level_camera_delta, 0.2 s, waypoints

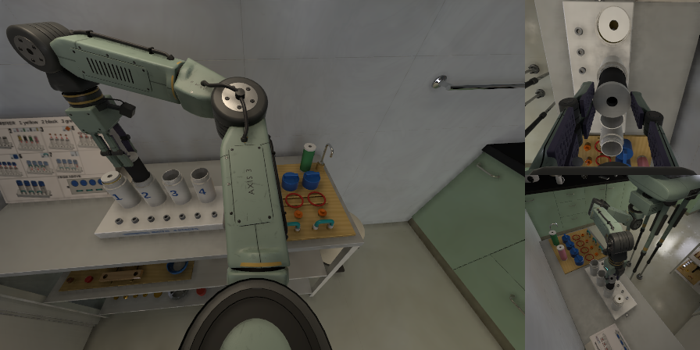R -383 306 388, 0 100 0, -9 0 100, 45. Base. Head -5 45. Camera 548, 0 71 71, 100 0 0

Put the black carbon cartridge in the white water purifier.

R500538500500500500491 B500500500
